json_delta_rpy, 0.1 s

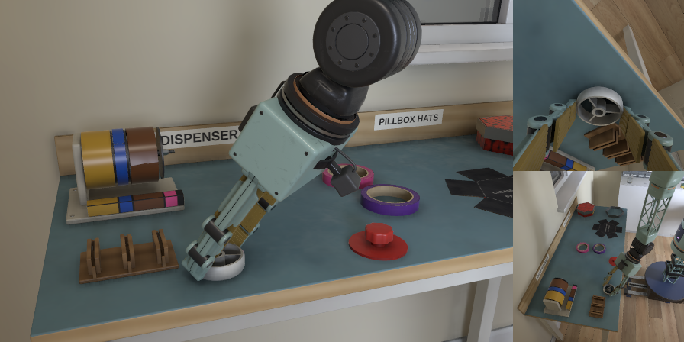R 621 537 32, 42 36 -83, -66 76 0, 72. Camera 52 663 350, 90 -28 -34, -30 -95 0

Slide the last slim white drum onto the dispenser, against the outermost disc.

{"arm": {"position": {"x": 5.2, "y": -1.3, "z": 13.2}, "rotation": {"roll": 0.4, "pitch": 0.7, "yaw": -2.5}, "grip": 0.35}}
